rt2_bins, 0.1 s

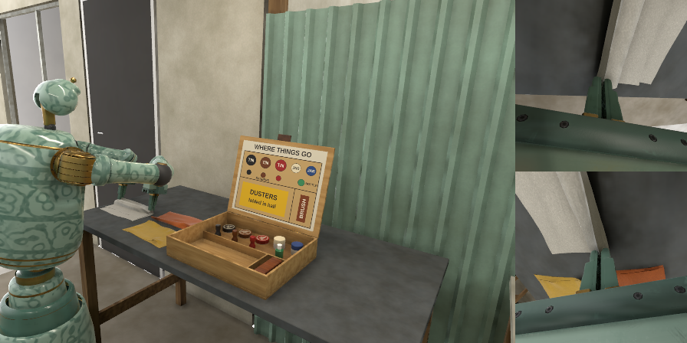R 499 0 34, -26 -2 -96, 96 8 -26, 3. L 475 246 35, -26 -3 -97, -96 -8 26, 3. Base. Camera -344 -1361 599, 74 63 -23, 65 -76 4

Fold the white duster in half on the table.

0 130 128 125 128 129 128 255 130 128 125 128 129 128 254 128 128 128
